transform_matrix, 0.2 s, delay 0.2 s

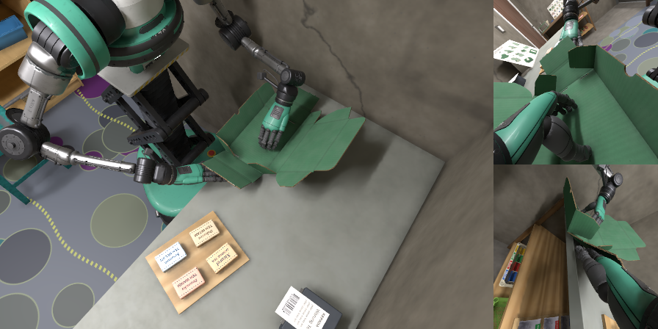R 378 -185 790, 35 5 -93, 41 89 20, 29, tips 56 104 74, 27 143 97, 5 152 103, -18 145 97, -40 123 85. L 442 101 817, 2 -1 -100, -12 99 -1, 76, tips 16 -2 124, 21 -92 126, 4 -93 125, -13 -94 121, -27 -95 107. Base. Camera 751 -452 1755, -28 38 -88, 80 60 1
right matrix: -0.842 0.407 0.355 0.378 0.451 0.891 0.048 -0.185 -0.297 0.200 -0.934 0.790; gripper: 0.029; thumb: 0.056 0.104 0.074; index: 0.027 0.143 0.097; middle: 0.005 0.152 0.103; ring: -0.018 0.145 0.097; little: -0.040 0.123 0.085
left matrix: -0.992 -0.125 0.018 0.442 -0.125 0.992 -0.007 0.101 -0.017 -0.010 -1.000 0.817; gripper: 0.076; thumb: 0.016 -0.002 0.124; index: 0.021 -0.092 0.126; middle: 0.004 -0.093 0.125; ring: -0.013 -0.094 0.121; little: -0.027 -0.095 0.107
base: 0.000 0.000 0.000

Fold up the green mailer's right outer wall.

right matrix: -0.939 0.337 0.073 0.395 0.344 0.930 0.128 -0.160 -0.025 0.145 -0.989 0.845; gripper: 0.030; index: 0.026 0.143 0.096; middle: 0.003 0.154 0.100; little: -0.041 0.123 0.085
left matrix: -0.992 -0.124 0.009 0.441 -0.124 0.992 -0.007 0.104 -0.008 -0.008 -1.000 0.799; thumb: 0.015 -0.001 0.124; index: 0.021 -0.093 0.126
